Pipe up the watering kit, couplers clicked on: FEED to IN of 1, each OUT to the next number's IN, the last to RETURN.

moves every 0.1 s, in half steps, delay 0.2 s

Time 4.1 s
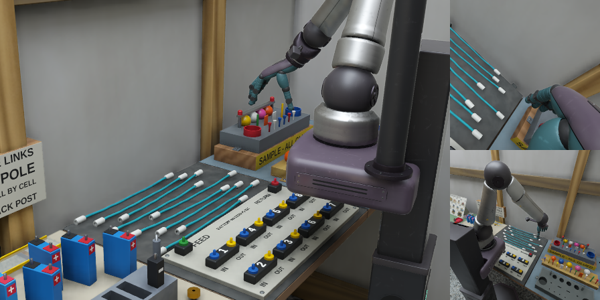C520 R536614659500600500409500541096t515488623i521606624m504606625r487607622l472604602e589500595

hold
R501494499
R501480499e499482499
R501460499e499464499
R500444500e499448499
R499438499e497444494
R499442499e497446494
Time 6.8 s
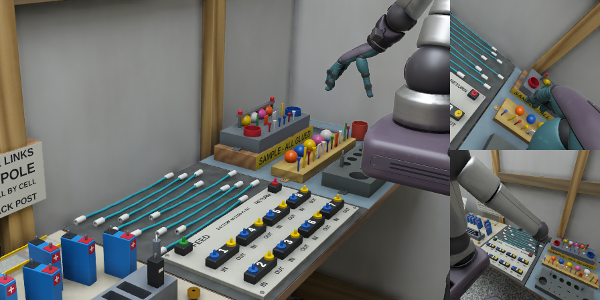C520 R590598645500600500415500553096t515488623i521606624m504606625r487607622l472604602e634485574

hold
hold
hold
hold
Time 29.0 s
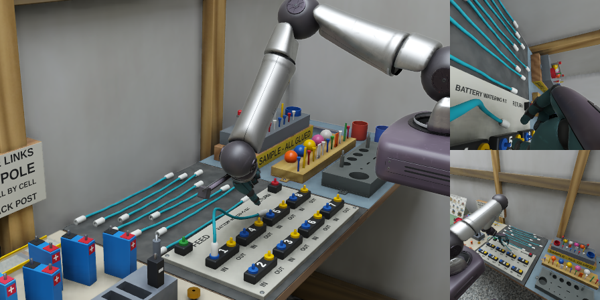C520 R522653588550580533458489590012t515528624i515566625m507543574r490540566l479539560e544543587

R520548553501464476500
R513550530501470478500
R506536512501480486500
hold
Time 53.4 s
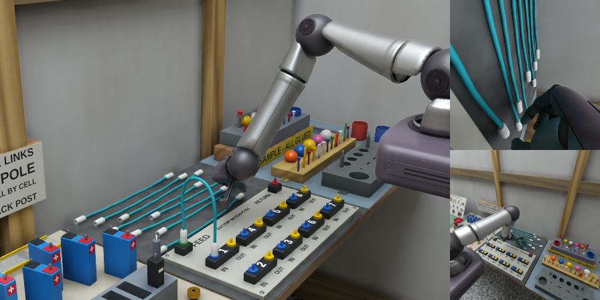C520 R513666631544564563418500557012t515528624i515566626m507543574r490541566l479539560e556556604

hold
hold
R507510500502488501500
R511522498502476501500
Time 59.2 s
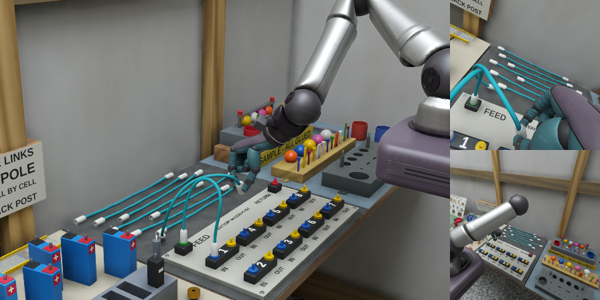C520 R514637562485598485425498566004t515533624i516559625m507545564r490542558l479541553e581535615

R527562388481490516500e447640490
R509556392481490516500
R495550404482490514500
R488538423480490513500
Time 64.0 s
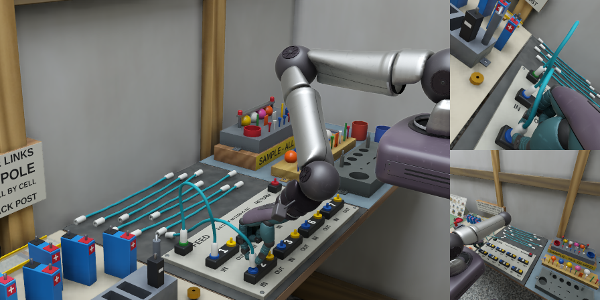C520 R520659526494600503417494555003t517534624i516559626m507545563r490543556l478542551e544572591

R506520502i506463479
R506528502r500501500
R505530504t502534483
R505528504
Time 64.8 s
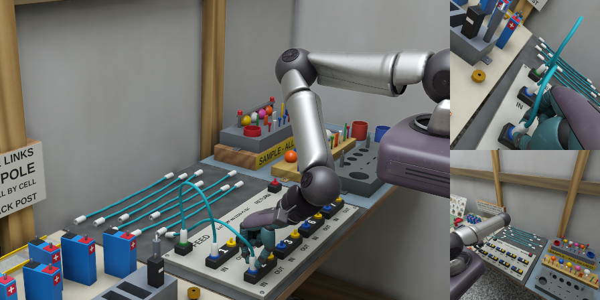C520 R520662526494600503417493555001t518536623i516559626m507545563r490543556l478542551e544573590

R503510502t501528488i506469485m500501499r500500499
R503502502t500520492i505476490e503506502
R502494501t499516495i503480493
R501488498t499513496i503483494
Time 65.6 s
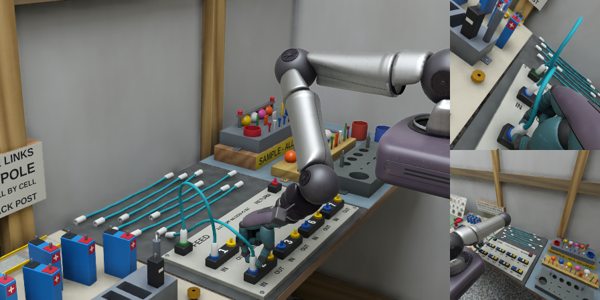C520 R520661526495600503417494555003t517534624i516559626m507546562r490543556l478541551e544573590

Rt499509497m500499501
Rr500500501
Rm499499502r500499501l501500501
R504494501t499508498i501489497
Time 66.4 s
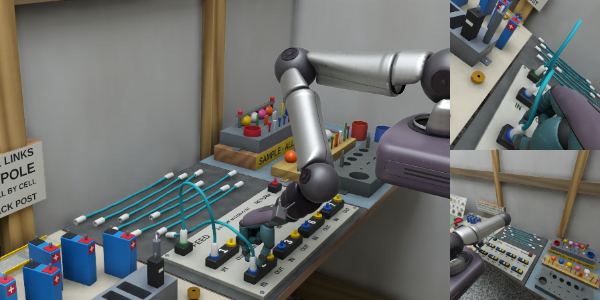C520 R520660526494600504416493553004t516533625i516560627m506544565r490542558l478541552e544571591

R529454582512456501500m500500505r500499505e570396577
R528460606513454500500m500500502l500500502e596382585
R513474622513452500500t500500499m500500501e616378582
R494488628513452500500t500501500
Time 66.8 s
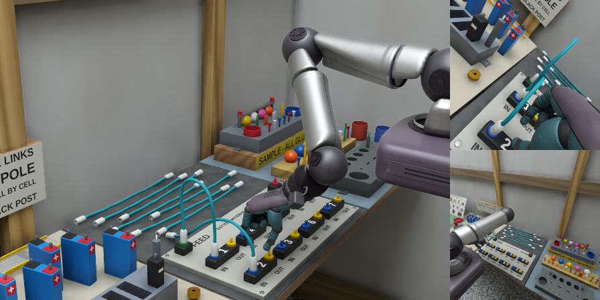C520 R524652536493599508406490532012t515528625i515565625m506543573r490540566l479539559e554555602

R464500621514452501500
R438506609514454501500
R413510590514454501500e538454506
R396512575516454502500
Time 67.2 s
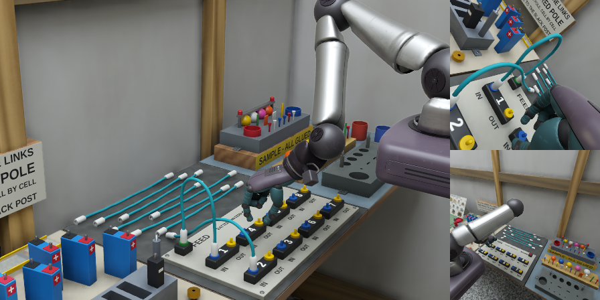C520 R522650555490599513401489507011t515528624i515566625m506543574r490540566l479539560e569540610

R385514556515454504500t500499500
R378514543518454503500
R375518524518454503500
R373520510520456503500
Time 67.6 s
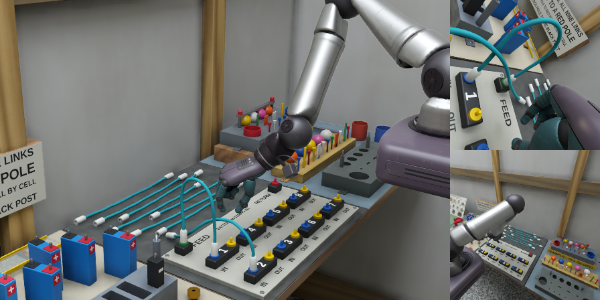C520 R505652569485597519403489479011t515528625i515566625m506543574r490540566l479539560e572534610

R384528495522456504500
R401536486523458502500
R430544483523464502500
R461546486523470502500
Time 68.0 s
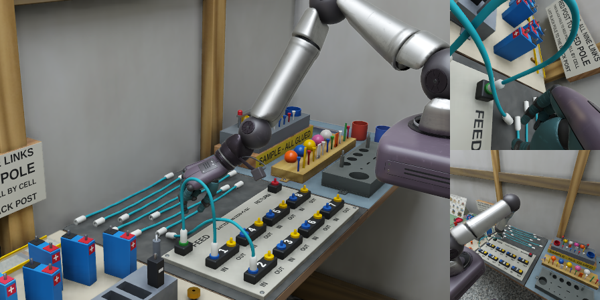C520 R481657572477594526414493449012t515527625i515566625m506543574r490540566l479539560e559539602

R484534491516482502500
hold
hold
hold
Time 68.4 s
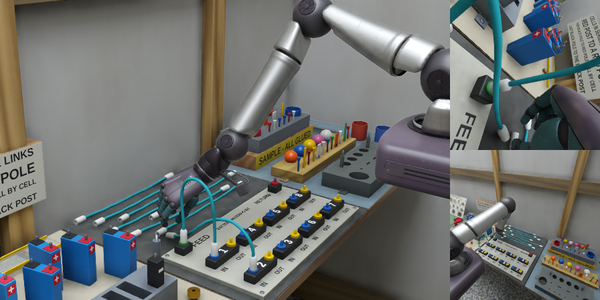C520 R473664570472590533423499436012t515527625i515566625m506543574r490540566l479539560e553544598

hold
hold
R506520502505504504500e493522500
R509540502510506507500
R507550500510506507500
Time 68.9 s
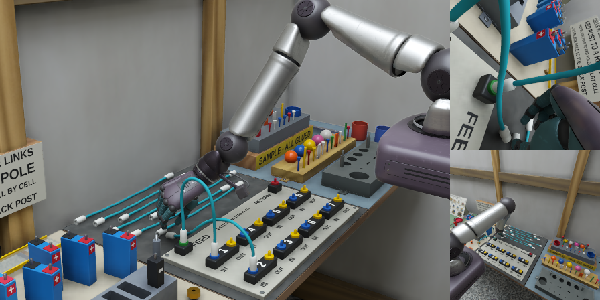C520 R473664570471590533424499435012t515527625i515566625m506543574r490540566l479539560e552545598

R506538499
R503522500
hold
hold
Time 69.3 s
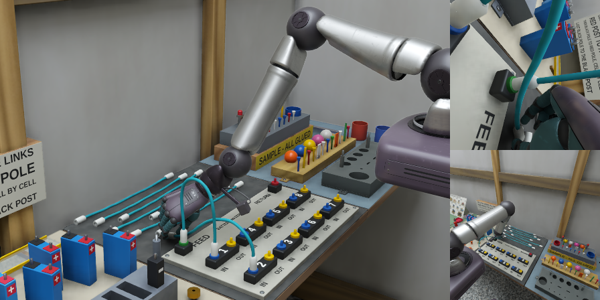C520 R474672570469587538422500438012t515527625i515566625m506543574r490540566l479539560e550551597

hold
Rt500506500i500496500
hold
Rt500506500i500496500
Rt500505500i501495500
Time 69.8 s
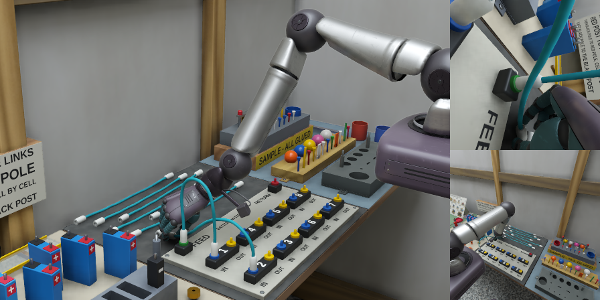C520 R474672571469587538422500438008t515530625i515564625m506543574r490540566l479539560e550552597

Rt500505500
Rt500504499i500496499
Rt501509497i501492497m500500498r500500498l500500498
Rt501514494i502487495m500500497r500500497
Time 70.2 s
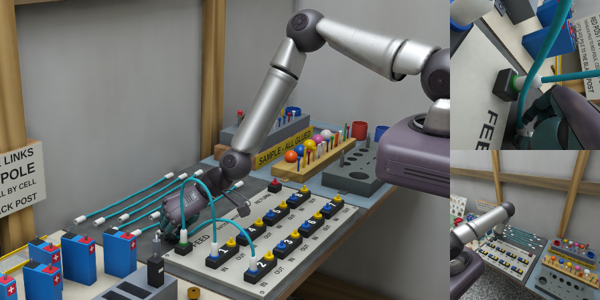C520 R474672570469587538422500438004t515534625i516561626m506543574r490540566l479539560e550552597

R503496500i502487495m500500497l501500497
R502486501494504498500t501515495i502486495m500500497r500500497
R502470501486508495500m500500497r500500497l501501497
R503442502477512490500m500500497r500500497
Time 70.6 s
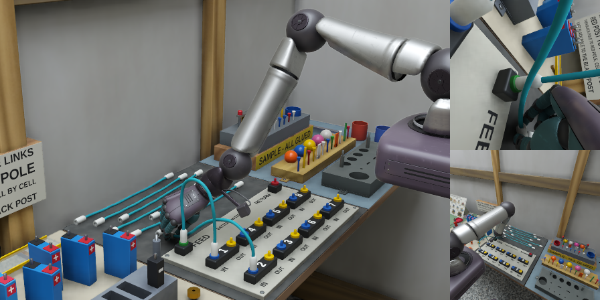C520 R474672570469587538422500438002t515535624i516560625m507544571r491540563l479539557e550552597

R507416500474514488500
R514390498470514487500t502515495m500500497r500500497l500500498
R522378494468514486500
R530372490467516488500m500500497r499501497l500500498
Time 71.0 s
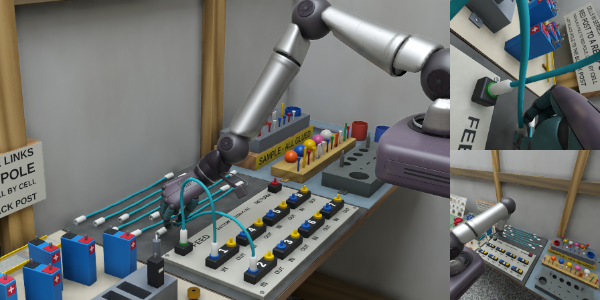C520 R474662570477593529418497443002t515535624i516560625m507544568r491540560l479540554e553545599

R535372486468516486500
R543376482468516486500m500500497l500501499
R550382477468516486500
R564394471468516486500m500501498r500502499l500501499
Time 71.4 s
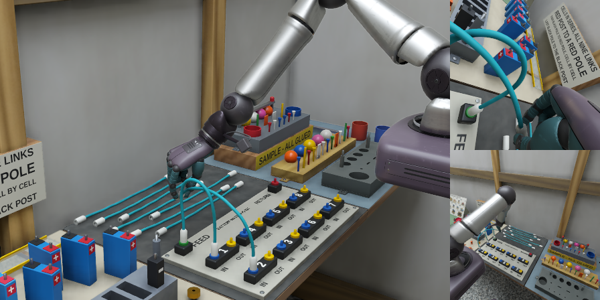C520 R480638567487599510412493454002t515535624i516560625m507544564r490541557l479541552e565522598

R578410463468516486500
R592446454468516486500
R599488452467516488500
R587542460467516488500
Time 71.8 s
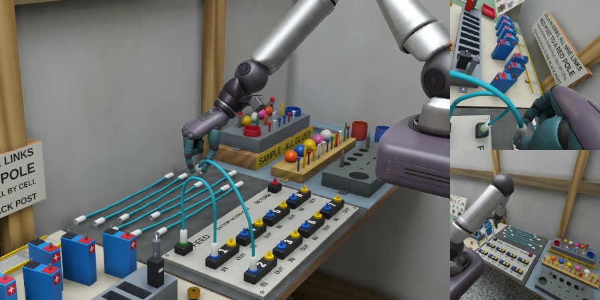C520 R491623562494600494408492463003t515535624i516560625m507545562r490542556l478542551e575512597

R566584475467516488500
R542614487468514486500
R528624496468514486500
R517618500470516487500
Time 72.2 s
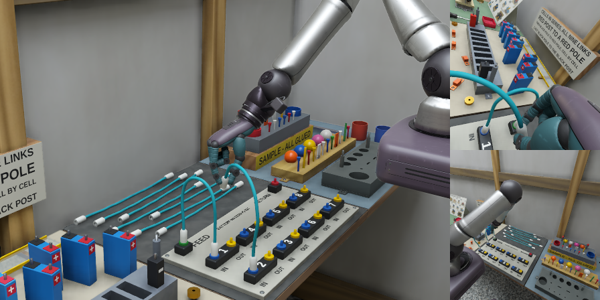C520 R505631555500597475404493473003t515535624i516560625m507545562r490542556l478542551e583517606

R512604504470516487500
R509580504471516488500
R506558505473514490500
R505532504480510493500
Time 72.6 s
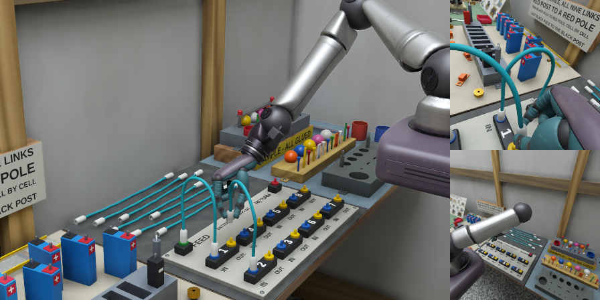C520 R508652554505589455401498484003t515535624i516560625m507545562r490542556l478542551e584546620

R502512501
hold
hold
R504504495
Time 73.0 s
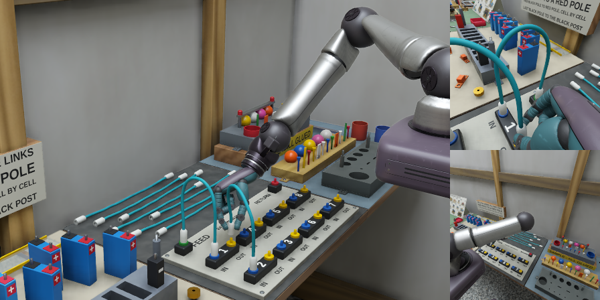C520 R508656554506585447401500489003t515535624i516560625m507545562r490542556l478542551e586553622

R505510494
R505518494
R504518495503500500500
R502512497515500504500
R502504497530502507500
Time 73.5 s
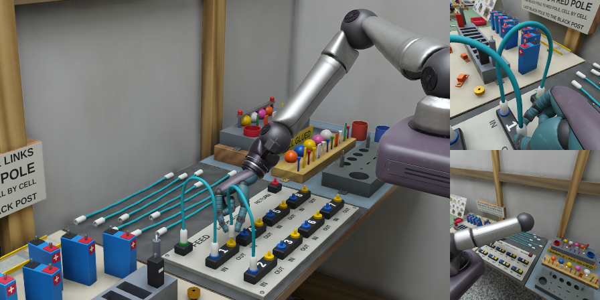C520 R509657554506585447401500489003t515535624i516560625m507545562r490542556l478542551e586554622

R502498497543502510500e474466485
R504498495546502509500
R504500498547502510500
R504500498547502510500
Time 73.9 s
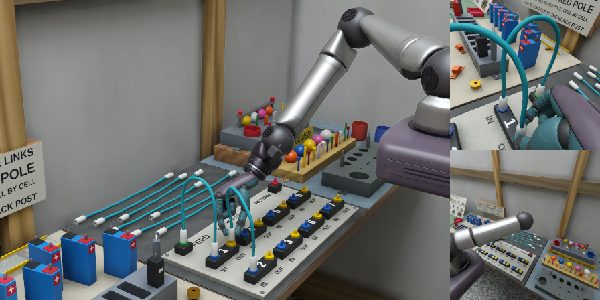C520 R509659554503591459401498489003t516535624i516560625m507545562r490542556l478542551e583552620

R504500498547502510500
R504500498543500510500
R503500500532500507500
hold
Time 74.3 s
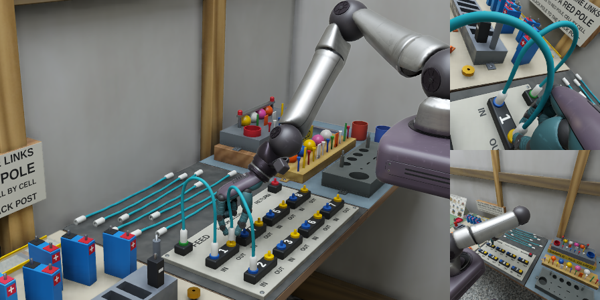C520 R509659554497599486401495489003t517535624i516560625m507545562r490542556l478542551e576548617

hold
hold
hold
R502502501t500524491i504477491m500500501
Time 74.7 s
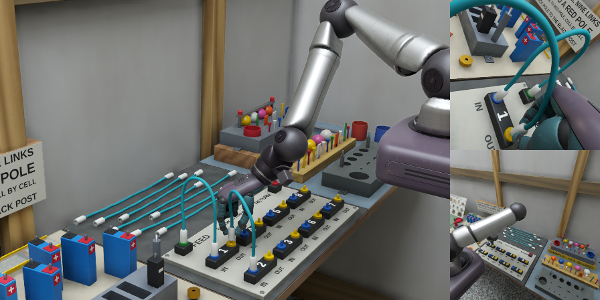C520 R509659554494600500401494488003t517535624i516560625m507545562r490542556l478542551e571546613

R501504498t502535483i507467483
R501512498t502536482i507466482
R501520498i506465481
R502526501
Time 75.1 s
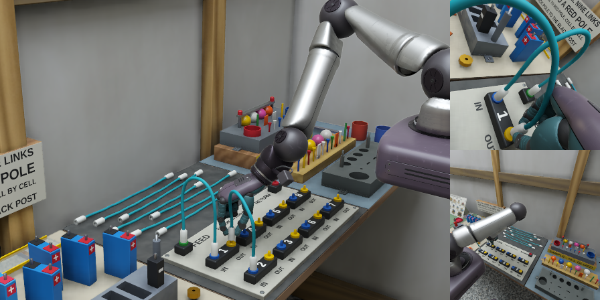C520 R509659554494600500401494489002t517536624i517560625m507545563r490542556l478542551e571546613

R502528501
R500528503
hold
hold
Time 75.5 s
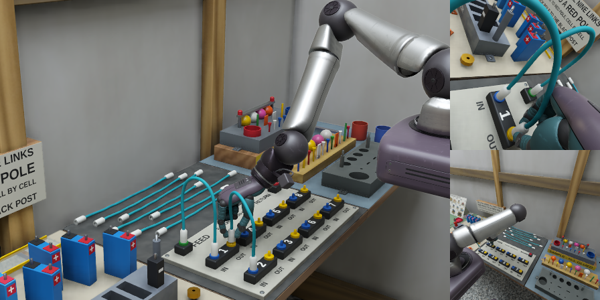C520 R509661554493600500401493488001t517536624i516560625m507545563r490542556l478542551e570548613

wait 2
R502510501t502529487i505472487m500500499r500501499
R502502501t501522491i504478491
R500494500t500517494i503483494
R502488497t499514495i500486495
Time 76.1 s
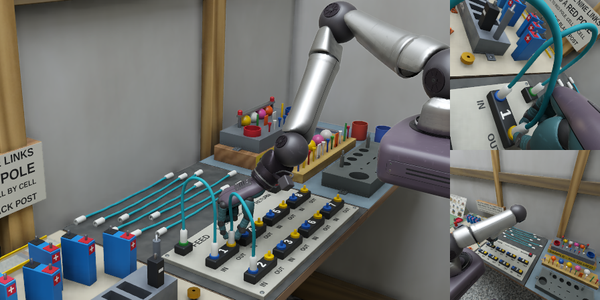C520 R509662554493600500401493488001t517536624i516560625m507545563r490543556l478542551e570549613

R502486494t498512496i497488496
R502488497t499511497i500490497
Rt500509497i501491497
Ri501492497
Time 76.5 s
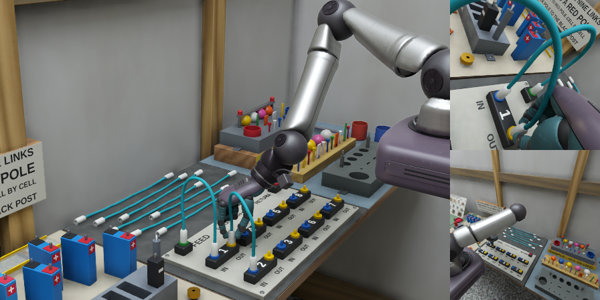C520 R509661554494600500401494489003t517535624i516561625m507545562r490543556l478542551e570547613

Rt501508498i501492498m500500501
R502494501500502500500t501506498i501494498r500500501
R502488504502508501500t500502500i500498500r500500501
R502478511503516502500t500499500i500501500m500500499r500500499
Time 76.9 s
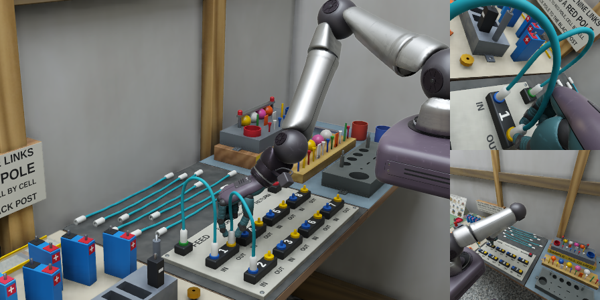C520 R509660554494600500401494489003t516534625i516561626m507545563r490543556l478542551e570547613

R500462530509522502500t500497500i500503500m500500499r500500499
R500452550513528500500t500495500i500505500
R502452581517530498500t499494500i499504500m500500504r500500503l500500503e514430485
R504462605519530494500t499496500m500499506r500499504l500499503e519432484
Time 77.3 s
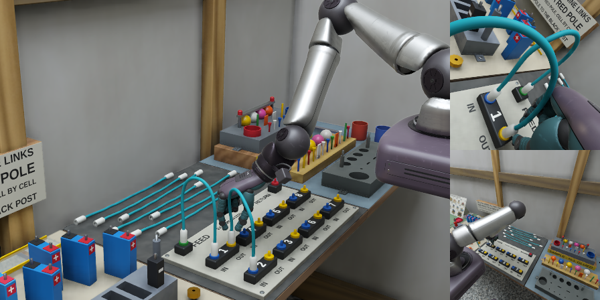C520 R509656557493600503400493498007t516532625i516563626m507545562r490543556l478542551e570544612

R506480625523528492500m499499506r500498507l501498506e520444490
R506494632524526491500r500499504l500499503e511456486
R508504633526524489500i500499500m500500502r499501503l500500503e502470487
R508508633527524488500m500500502r500500502l500500502e495480486
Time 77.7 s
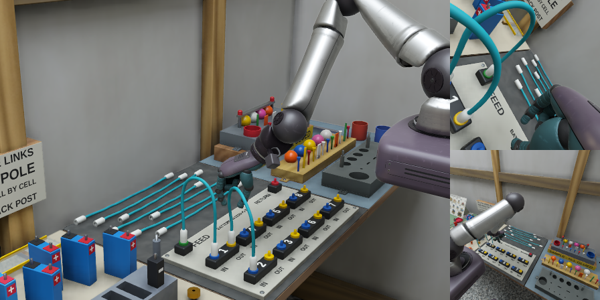C520 R509650575498599516401496515012t516527625i515567626m506543568r490541561l479540556e573532610

R506512632528522486500m500500502r500500502e487490488
R506514632528522486500m500500502
R506516632528520486500m500500502r500499501l500500501
R509516632528520486500m500500502r500499501
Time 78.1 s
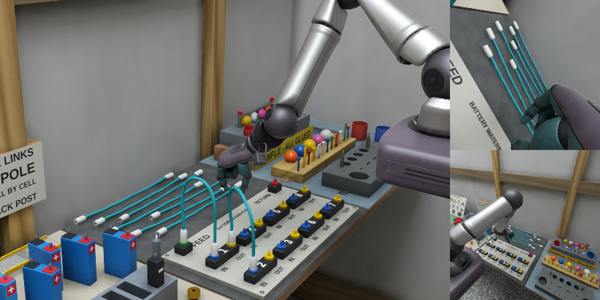C520 R510652599508595530404500528012t516527625i515566626m506543570r490542564l478540558e573528608

R507516630528518486500m500500502r500499501e475522494
R507518630531518486500m500500502r500499501l501499501e476530499
R506520632531516486500e474540501
R507524628531516486500m500501502e470548500
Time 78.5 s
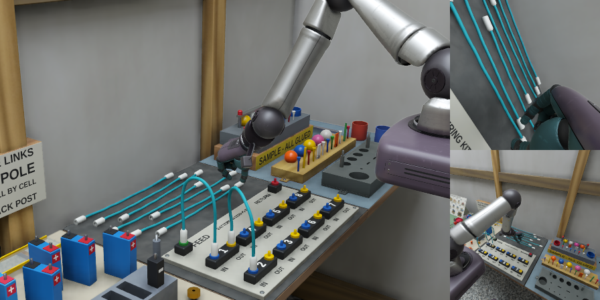C520 R512655625522586545409502541012t516527625i515566626m507543573r490540565l478539559e568531606

R507530618531514486500e466560499
R506540599531514486500
R503550570531514486500
R501552538528512489500
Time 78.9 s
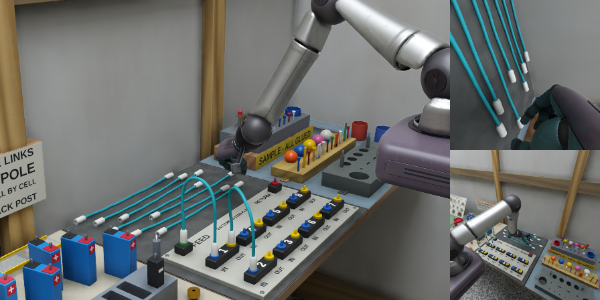C520 R513659645533576556412502548012t515527625i515566626m507544574r490540566l479539560e564537606

R500536513520508493500
R502518501
hold
hold
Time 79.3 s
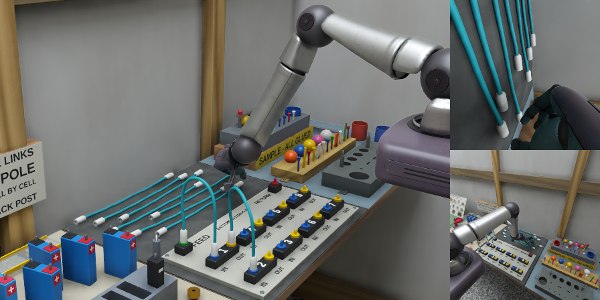C520 R513666652541565564416500554012t515527625i515566626m507544575r490540566l479539560e557550604

hold
hold
R503522500501502498500
R503542502501504498500
R504550501501504498500
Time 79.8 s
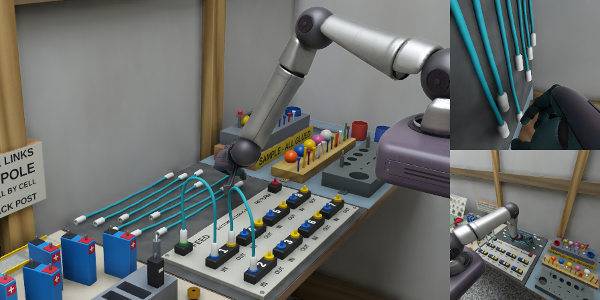C520 R513666652541564564416500554012t515527625i515566626m507544575r490540566l479539560e556551603

R502536501
R501520498
hold
Rt500501500
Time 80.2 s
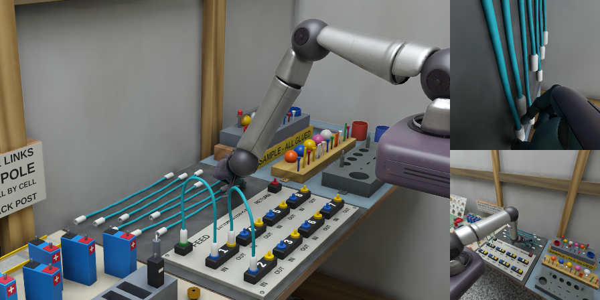C520 R513674653543564564417500556012t515527625i515566626m507544575r490540566l479539560e554558603

hold
hold
Rt501507500i501494500
hold
Rt501507500i501493500
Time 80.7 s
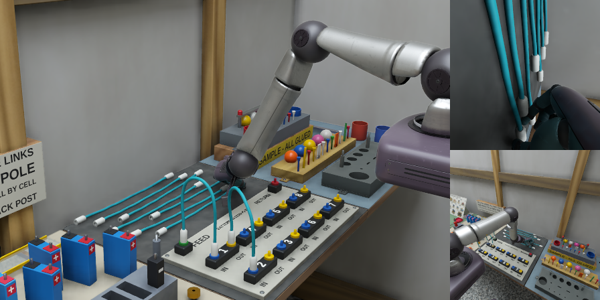C520 R513674653543563564417500556012t514528625i515565626m507544575r490540566l479539560e554559602

Rt501507499i501492499
Rt500502499i501491499
Rt501505498i502492497m500500499
Rt501510497i502487496m500500497r500501498l500501498
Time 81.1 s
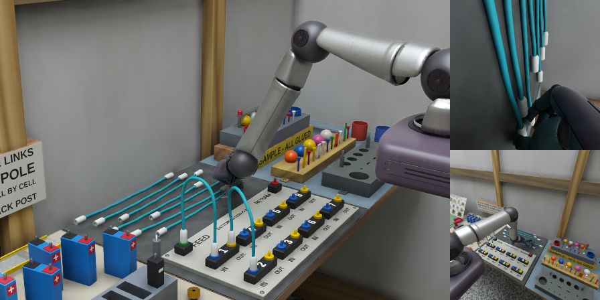C520 R513674653543563564417500556004t515534625i515562627m507544575r490540566l479539560e554559602

Rt502516495i503483494r500500497l501500497
R506496499496502502500m500500497r500500497l501500497
R506484499489506504500i503482494m500500497r500500497l501500497
R500460500484510508500m500500497r500500497e526458519
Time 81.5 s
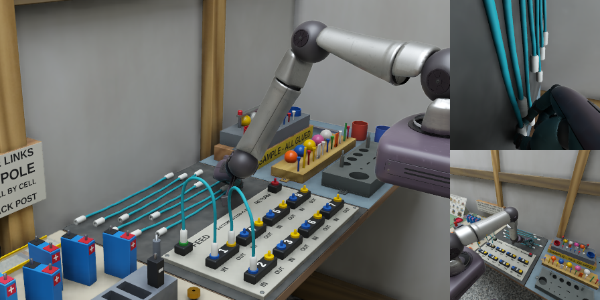C520 R513674653543564564417500556002t515535624i515561626m507544572r490540563l479539557e554559602

R492428501482512511500t501511497i502487496m500500497r500500497l500500498
R482402501482512514500t500507498i501491497m500500497r500500497l500500498
R473382500481510516500m500500497
R464372498481510516500m500500497r499501499l500501499
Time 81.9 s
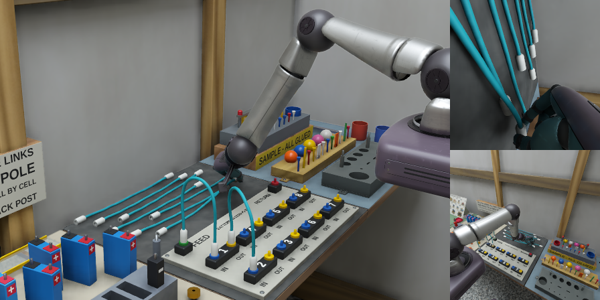C520 R512665653543572555421501561003t515534625i515560626m507544568r491540560l479539554e559549605

R455370496481510516500i501492498l500501499e541408496
R449372494481510516500e539422494
R443374492480508517500t501509498r500502499
R440374490480508517500
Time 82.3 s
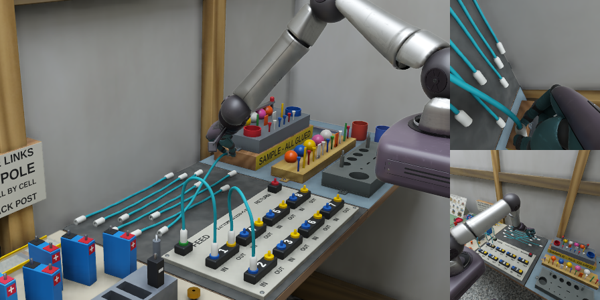C520 R506646652539580545424500565003t515534625i515560626m507544565r490540559l479540553e563536605

R438376486480506517500
R438380479480506517500
R442384467481506518500
R462406444481504518500
